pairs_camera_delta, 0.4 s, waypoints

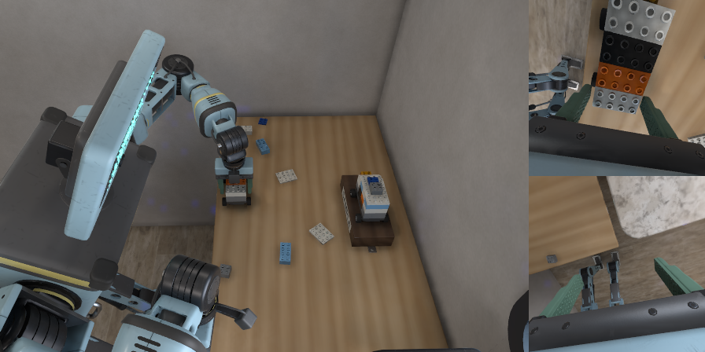R -109 299 769, 0 67 74, -6 74 -67, 110. L -90 42 1299, 0 67 74, 100 -2 3, 76. Base. Camera 1066, 0 -67 -74

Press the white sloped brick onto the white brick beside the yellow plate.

R: position x=+0 y=+0 z=+0 | L: position x=-1 y=-52 z=-10 rotation rx=+0.0 ry=-4.5 rz=-5.1 | base forward=+0 left=+0 turn_left=+0.0
